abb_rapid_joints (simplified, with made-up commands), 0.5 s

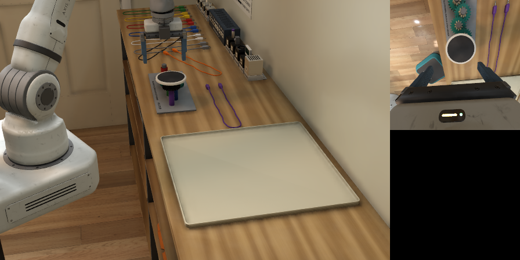R joints -19 31 99 0 49 139, 578 180 188, 1 1 -100, 86 -50 0, 110. Torso joints 580. Base. Camera -367 -1116 837, 55 67 -49, 77 -64 -1
MoveAbsJ [-19.0,31.2,99.2,0.4,48.9,139.0], v10, fine, tool0;
g_MoveTo 110.0;
Set_torso [580.0];
Set_base [0.0,0.0,0.0];

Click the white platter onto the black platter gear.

MoveAbsJ [-19.1,29.2,100.9,0.4,49.5,139.1], v30, fine, tool0;
